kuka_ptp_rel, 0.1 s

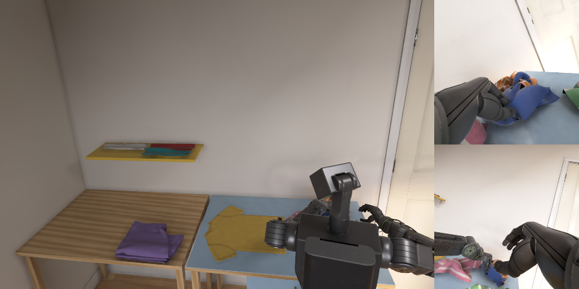R joints 34 72 -46 144 -1 -32 94, 456 -121 1035, 51 60 -61, 70 12 70, 31, tips 13 18 104, 18 61 105, 3 61 106, -11 61 102, -23 63 92. L joints 54 1 -39 47 18 -32 32, 748 6 840, 34 -31 -89, -93 6 -37, 0, tips 12 -31 106, 16 -42 105, 5 -42 107, -10 -38 103, -23 -40 92. Torso joints 676. Base. Camera -947 55 1906, 87 33 -36, 34 -94 -5

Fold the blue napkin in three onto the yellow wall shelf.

R: GRIP(31.1)
L: PTP_REL {A1 -1.06, A2 1.35, A3 0.36, A4 4.44, A5 -0.40, A6 -2.78, A7 0.70}
L: GRIP(0.4)
